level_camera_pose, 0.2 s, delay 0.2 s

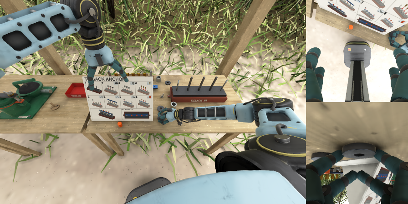R 53 648 415, -66 66 37, -50 0 -87, 47, tips 18 -28 131, 19 34 131, -19 7 125, -19 -7 126. L -176 287 350, 0 100 0, 93 0 36, 112, tips 19 66 131, 19 -66 131, -19 -66 131, -19 66 131. Base. Camera 675, 0 77 64, 100 0 0
R513662354434566537450500413047t500500500i500500500m500500500r500500500 L456572337500600500593500536112t500500500i500500500m500500500r500500500 B500500500

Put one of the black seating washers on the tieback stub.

R513660354435566538450500413032t500507500i500485498m500507503r500492503 L456572338500600500593500536112
